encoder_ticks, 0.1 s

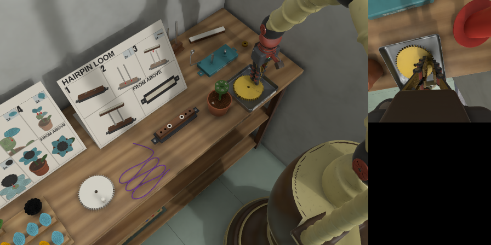R joints 9 26 36 91 0 28 -12, 568 -86 38, -1 0 -100, 5 -100 0, 12. Torso joints 261. Base. Camera -13 569 1145, 42 -24 -87, -47 -88 1
2152,2340,2452,3084,2049,2366,1909,12,261,0,0,2048

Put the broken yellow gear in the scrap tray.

2152,2342,2453,3083,2051,2365,1908,35,261,0,0,2048
